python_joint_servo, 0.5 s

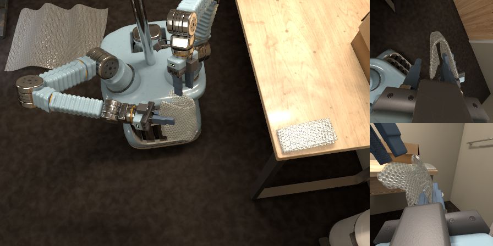R joints 46 47 91 123 -51 -11 -23, 467 71 883, 34 93 14, 90 -36 25, 9. L joints 25 -10 58 88 -18 83 72, 393 125 952, 45 -7 -89, 60 -72 36, 45. Torso joints 242. Camera 950 89 1930, -40 2 -91, 14 99 -4
right.servo_j([0.800, 0.818, 1.581, 2.153, -0.883, -0.186, -0.394])
right.gripper.move(0.009)
left.servo_j([0.437, -0.177, 1.004, 1.528, -0.317, 1.448, 1.248])
left.gripper.move(0.045)
torso.move(0.242)

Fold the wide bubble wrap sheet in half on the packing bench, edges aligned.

right.gripper.move(0.005)
left.servo_j([0.463, -0.141, 0.999, 1.698, -0.370, 1.261, 1.335])
